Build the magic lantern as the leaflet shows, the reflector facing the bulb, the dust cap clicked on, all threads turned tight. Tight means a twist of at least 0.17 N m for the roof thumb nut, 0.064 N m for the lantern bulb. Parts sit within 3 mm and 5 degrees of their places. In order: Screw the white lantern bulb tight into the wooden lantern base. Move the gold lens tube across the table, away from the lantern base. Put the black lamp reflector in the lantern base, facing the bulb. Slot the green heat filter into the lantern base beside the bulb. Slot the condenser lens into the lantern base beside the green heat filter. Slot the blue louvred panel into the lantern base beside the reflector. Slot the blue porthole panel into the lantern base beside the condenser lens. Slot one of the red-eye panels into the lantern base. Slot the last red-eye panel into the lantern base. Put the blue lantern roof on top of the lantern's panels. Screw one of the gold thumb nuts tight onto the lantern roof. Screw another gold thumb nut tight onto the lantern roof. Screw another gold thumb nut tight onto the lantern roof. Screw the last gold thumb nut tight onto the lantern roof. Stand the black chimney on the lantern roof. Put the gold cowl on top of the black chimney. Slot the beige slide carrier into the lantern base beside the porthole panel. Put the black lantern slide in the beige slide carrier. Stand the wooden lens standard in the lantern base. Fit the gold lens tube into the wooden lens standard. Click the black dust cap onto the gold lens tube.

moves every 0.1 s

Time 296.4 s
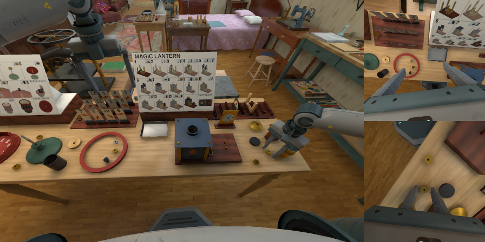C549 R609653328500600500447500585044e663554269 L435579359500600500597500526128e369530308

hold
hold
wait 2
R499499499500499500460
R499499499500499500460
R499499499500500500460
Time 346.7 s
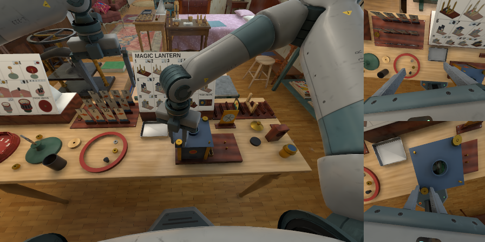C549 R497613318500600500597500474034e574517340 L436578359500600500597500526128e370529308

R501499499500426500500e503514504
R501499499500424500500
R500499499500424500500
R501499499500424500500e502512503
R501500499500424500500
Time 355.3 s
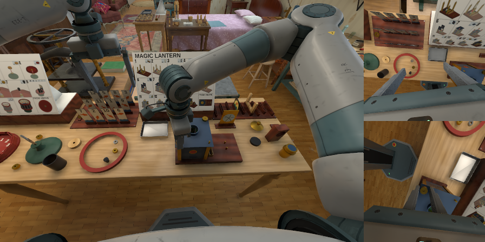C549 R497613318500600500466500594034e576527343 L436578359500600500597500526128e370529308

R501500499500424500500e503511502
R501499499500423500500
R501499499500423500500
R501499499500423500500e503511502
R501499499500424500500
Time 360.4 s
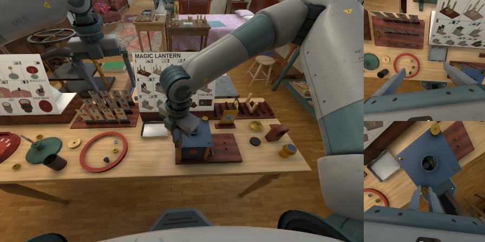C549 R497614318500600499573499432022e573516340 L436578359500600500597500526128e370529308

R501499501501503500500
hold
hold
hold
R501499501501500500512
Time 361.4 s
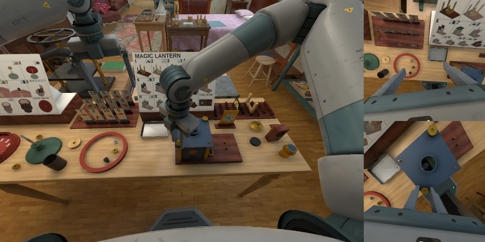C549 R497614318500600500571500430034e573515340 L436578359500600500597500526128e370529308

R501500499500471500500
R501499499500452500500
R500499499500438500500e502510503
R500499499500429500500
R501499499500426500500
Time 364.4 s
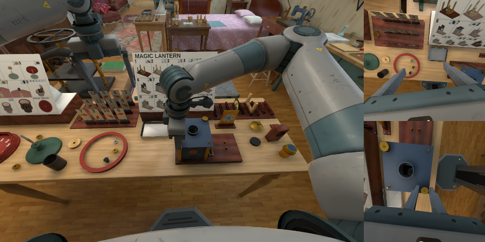C549 R497614318500600500499500400034e577537345 L436578359500600500597500526128e370529308

R501500499500497500466
hold
hold
hold
R501499500501503500500
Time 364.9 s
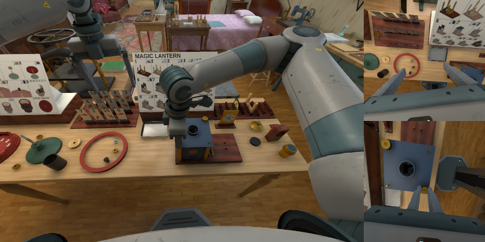C549 R497614318500600500501500400022e577538345 L436578359500600500597500526128e370529308

R501499500501513500500
R501499500500527500500
R501499500500544500500e501495499
R501500500500557500500
R501500500500566500500
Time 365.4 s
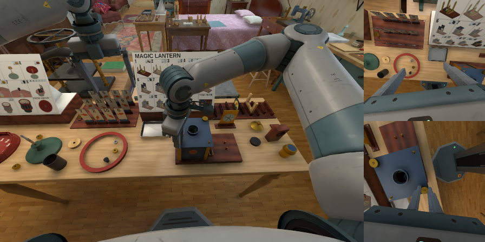C549 R497614318500600500455500411022e577536345 L436578359500600500597500526128e370529308

R501500500500569500500e501493499
R501500500500570500500
R501500500500570500500
R501500499500571500500e498492498
R501500499500571500500
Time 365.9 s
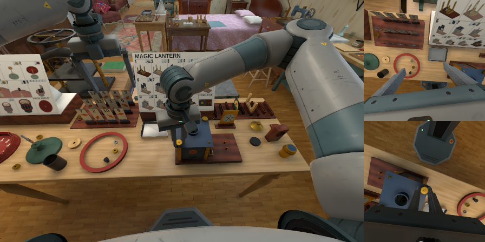C549 R497614318500600500401500485022e577534344 L435578359500600500597500526128e370529308

R501500499500571500500
R500499499500571500500
R500499499500571500500e499493499
R500500499500571500500
R500500499500570500500e498490498
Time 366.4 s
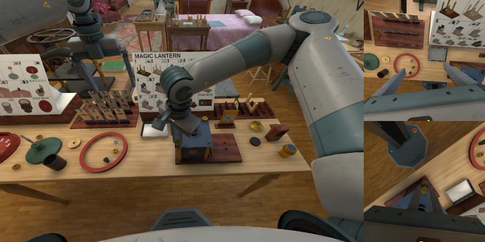C549 R497614318500600500431500573022e576530344 L436578359500600500597500526128e370529308

R500500500500570500500
R500500500500571500500
R500500500500571500500e498491498
R499499500500571500500
R499499500500572500500
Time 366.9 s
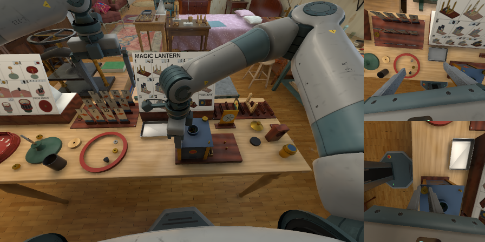C549 R497614318500600500519500598024e576526343 L435578359500600500597500526128e370529308

R500499500501572500500
R501499500501572500500e500490498
R502499500501571500500
R501499499500570500500e499488497
R501499499500563500500
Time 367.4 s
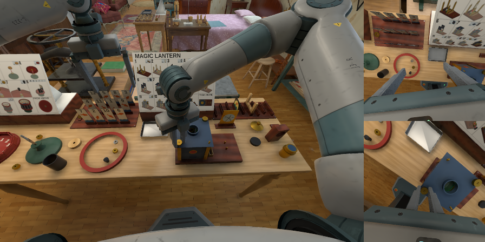C549 R497614318500600500591500541024e575522342 L436578359500600500597500526128e370529308

R501499499500553500500
R501499499500535500500
hold
hold
hold
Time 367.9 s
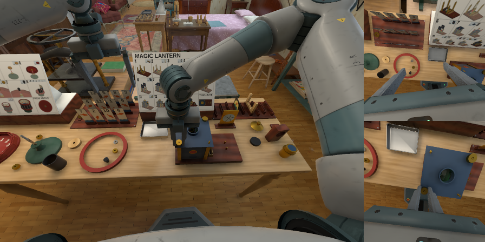C549 R497614318500600500600500504022e575520341 L436578359500600500597500526128e370529308

hold
hold
R500499499501512500500
R500499499501522500500
R500499499500531500500
R500499499500533500500
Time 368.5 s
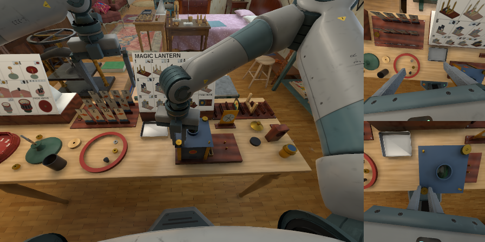C549 R497614318500600500598500482023e574519341 L435578359500600500597500526128e370529308

R500499499500525500500
hold
hold
hold
R500499499500501501500
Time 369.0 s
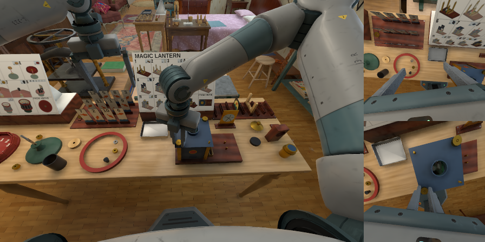C549 R498614318501600500594499466023e574519341 L435578359500600500597500526128e370529308

hold
hold
R500499499500500501511
hold
hold
hold
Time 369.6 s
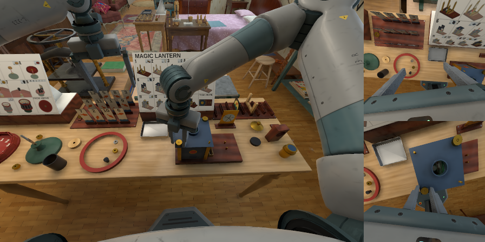C549 R497614318500600500594500465034e574519341 L436578359500600500597500526128e370529308

hold
hold
R502485499e503488495 L487505498500490500460
R506470501 L472511497500478500460
R522461510 L452519496500465500460
R540462519 L439524495500455500460
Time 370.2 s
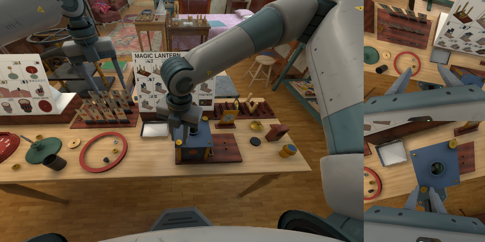C549 R499607319500600500594500465034e578514338 L429581358501600500590500543074e365531304

R557469527 L431528494500449500470
R568475532 L429530495500446500500
R573480535 L427531495500445500500e467516459
R574482536500500499500 L426531494500444500500
R574482536e568510465 L424530494500444501500
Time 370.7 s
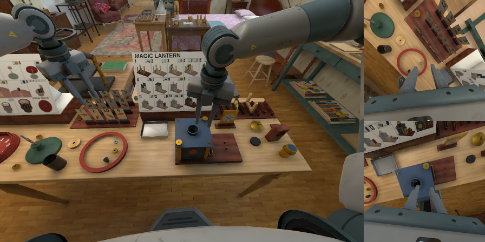C549 R521598330499600500594501465034e608514328 L403592357501600500547500589044e351538288

R574482535e562510463 L425530494500444501500
R575482535e557511462 L425530494500444501500
R575483536e551512463 L425531494500444500500
R575483536 L425531494500444500500
R574483536 L425531494500444500500
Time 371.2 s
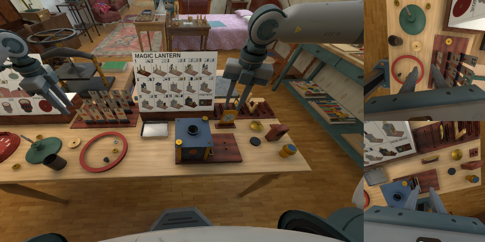C549 R552590346499600499594500465034e631519313 L371606355501600500464501593044e343544274

R574482536 L425531494500444501500
R575482536 L425531494500444501500
R575482537e522508477 L425531494500445501500
R575482537e517506481 L424530495500445501500
R573483536e512504486 L424530495500444501500
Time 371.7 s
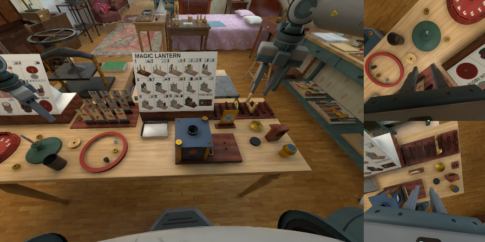C549 R578584359499600499594501465034e643523302 L344617353501600500413501549044e340549268

R570484534e508504491 L425530495500444501500
R560486529e504502495 L425531495500444501500
R548488523 L427533495500446501500
R531492515 L435540495500452502500
R517495508 L447546496501460502500
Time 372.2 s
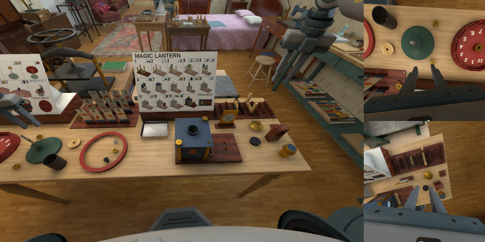C549 R603578372499600499594501465034e645525299 L312631351502600499405502470044e342554273

L464548497501473502500
L480542498501485502500
L492529500
L498515500500498501500
hold
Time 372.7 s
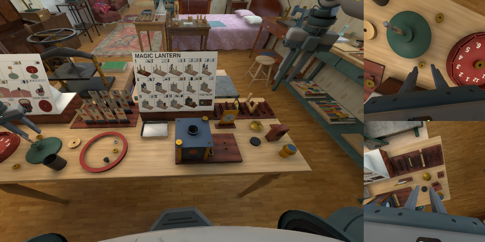C549 R605578373500600500594500465034e645524299 L302646350501600500415501448044e345562279

hold
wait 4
L501498499
L502497499
L503497499
hold
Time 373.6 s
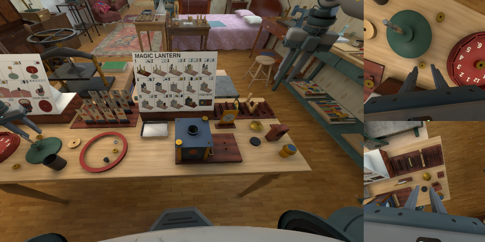C549 R605578373500600500594500465034e645524299 L302647351500600500415500447044e345562279

hold
hold
L505505499
L508511499501499500500
L508517498
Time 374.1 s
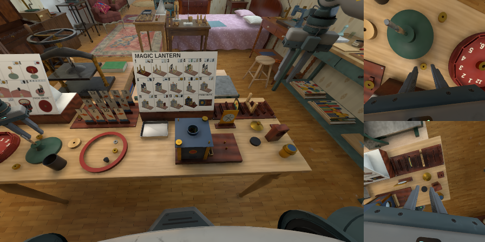C549 R605578373500600500594500465034e645524299 L304649351500600500415500447044e345562278

L506517498
L504513499
hold
L501502499
hold
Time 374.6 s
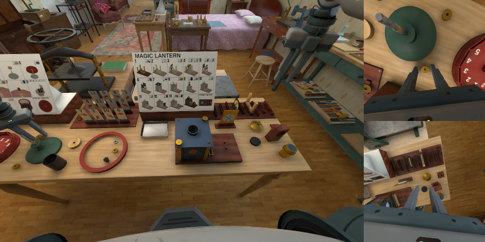C549 R605578373500600500594500465034e645524299 L305653351501600500415501447044e345564278

hold
L501499499500500501460
L501499499500500501460
L501498499500500500460
L501498499500500500490
L501498499500500500490
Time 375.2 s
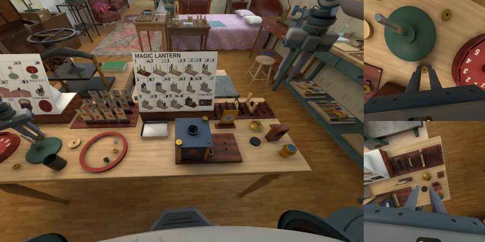C549 R605578373500600500594500465034e645524299 L305653351500600500415500447023e345564278

L501498499500500500490
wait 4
L505484499
L513470499
L532463498500498500500e489477478
L552466497500496500500e487479476
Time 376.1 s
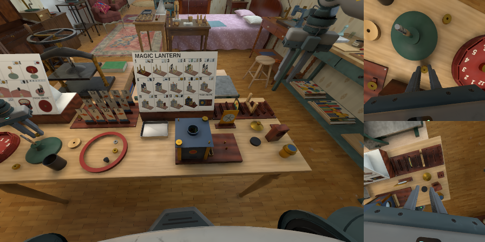C549 R605578373500600500594500465034e645524299 L308647351500600500416500446023e343561274

L570472496500495500500e489481475
L580476496500494499500
L585478496500494499500
L587480496500493499500
L588479496500493499500
